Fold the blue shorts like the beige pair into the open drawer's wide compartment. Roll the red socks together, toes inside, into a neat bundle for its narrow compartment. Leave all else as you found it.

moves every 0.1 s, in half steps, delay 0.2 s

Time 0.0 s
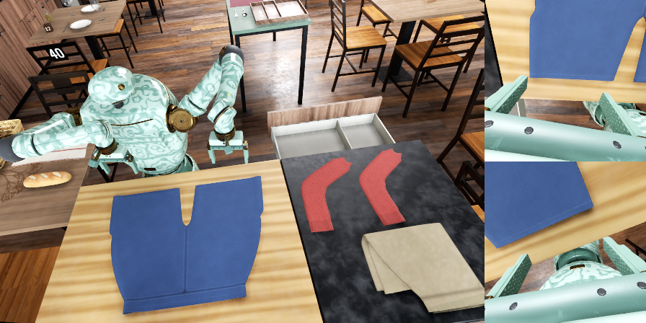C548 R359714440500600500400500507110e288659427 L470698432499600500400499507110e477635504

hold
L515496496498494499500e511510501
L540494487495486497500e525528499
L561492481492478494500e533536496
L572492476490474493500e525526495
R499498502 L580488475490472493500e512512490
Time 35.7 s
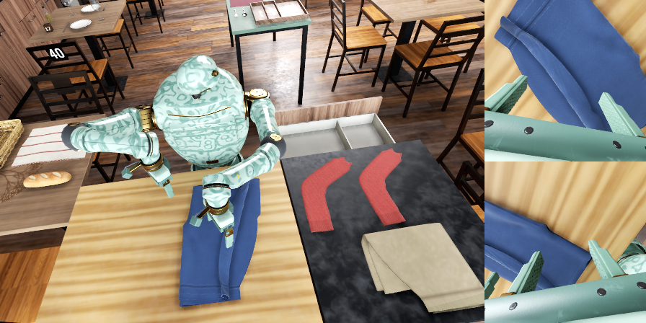C548 R411701405500600501434500575070e346655431 L460715370490599493449501586110e509679429

R472510470499530502500 L488532528503534495500
R472510470499528502500 L487534527503534495500
R475508470500528500500 L487536525501532494500
R477508470498526499500 L489538526501530494500
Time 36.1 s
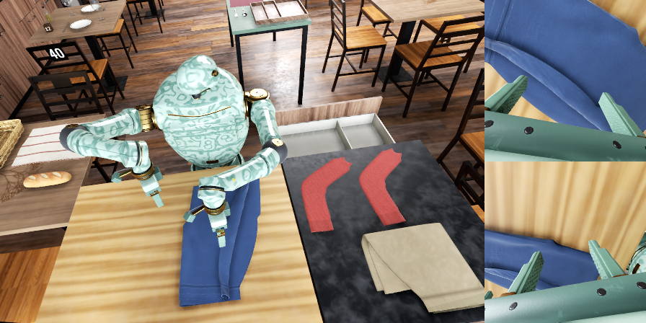C548 R406703399500600501451499587070e343657432 L457721375492600496471502596110e511684428

R479508471498524499500 L489536526503528495500
R479508474500524500500 L490534524503528495500
R481508475499524502500 L491534522500526496500
R484508474499522502500 L491534522500524496500
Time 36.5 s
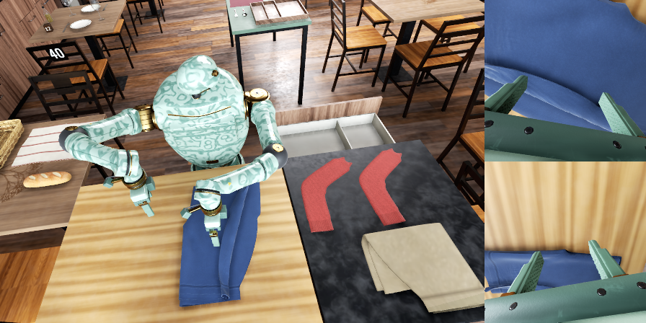C548 R400705392501600501472499596070e341659432 L454731382497600498497501600110e511690428

R486508475500520500500 L492532521502522496500
R488506480498516499500 L492526516502520496500
R492502489498510499500 L495514511501512498500
hold
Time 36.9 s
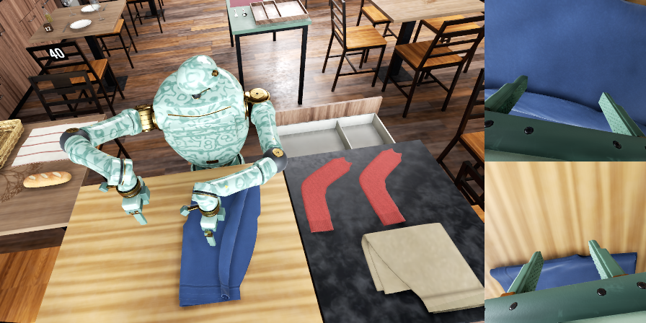C548 R396708386500600501489499599070e342660431 L453738386500600499515501599110e511696428

hold
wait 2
L501502503
L502506501
L502508501
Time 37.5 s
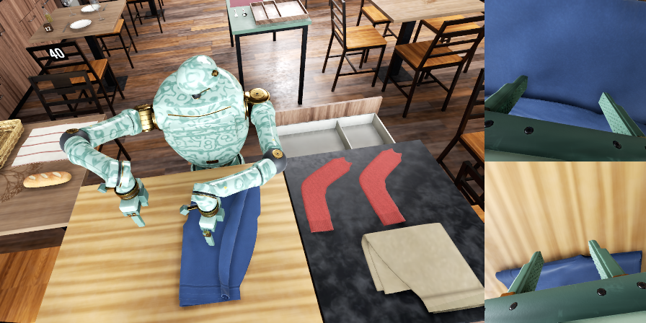C548 R395708385500600501491499600070e341661431 L452739387500600500519500598110e510697429

L499508502
L499506502
L499506502
L500506500
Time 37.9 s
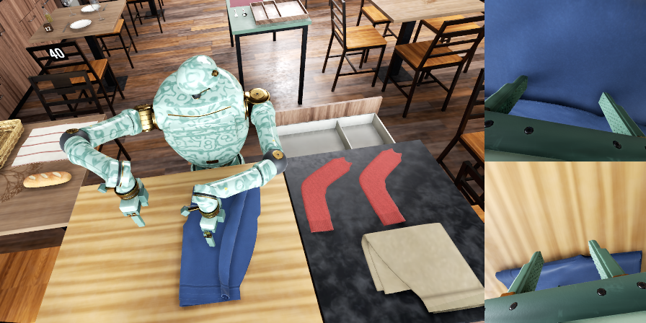C548 R395708385500600501491499600070e341661431 L452741387500600500518500598110e511699429

L502506501
L502508501
L499508502
L499498502
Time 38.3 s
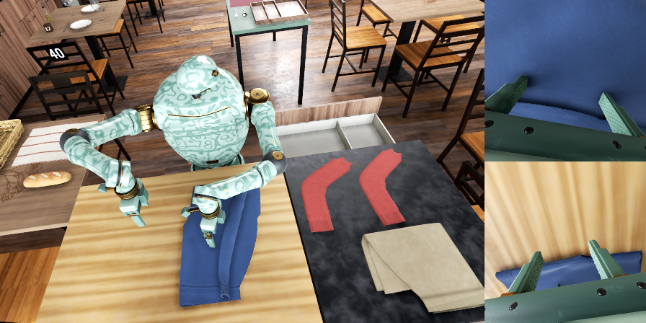C548 R395708385500600501491499600070e341661431 L452743387500600500519500598110e511700429

hold
hold
hold
hold
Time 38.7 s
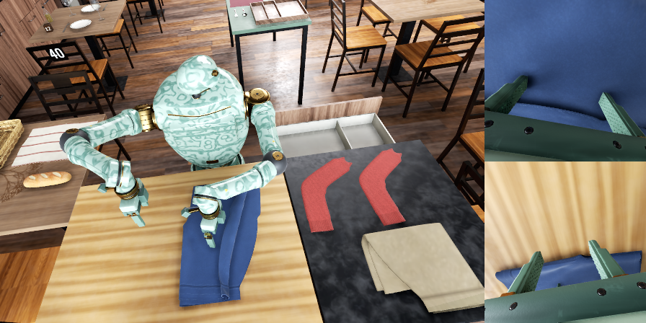C548 R395708385500600501491499600070e341661431 L452743387500600500519500598110e510700429

hold
L502500501
L510498498
L519496498502500501500
L524496496
L524496496
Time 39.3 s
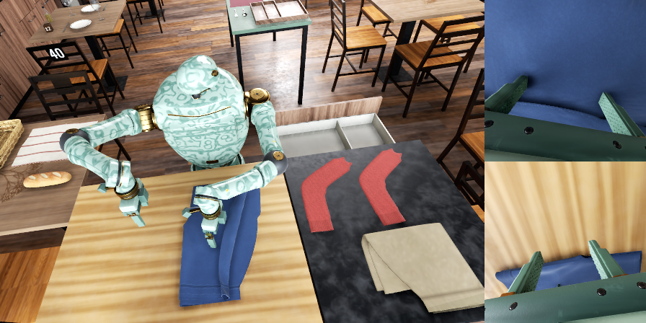C548 R395708385500600501491500600070e341661431 L454743386500600500519500598110e511700429

L524498496
L521498497
L524500496
L524500496
